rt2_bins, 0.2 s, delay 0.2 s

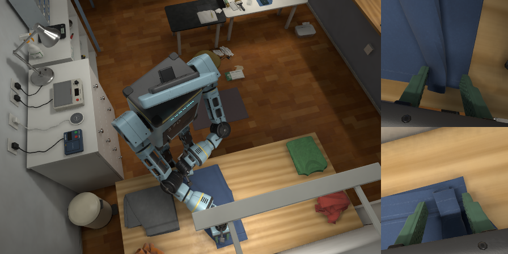R 664 -249 824, 42 -25 -87, -51 -86 0, 51. L 254 -154 819, 0 -2 -100, -52 -86 1, 46. Base. Camera 589 -416 2414, -31 30 -90, 70 71 -1

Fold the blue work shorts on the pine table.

0 111 138 128 130 142 127 98 144 132 128 119 133 128 118 128 128 128
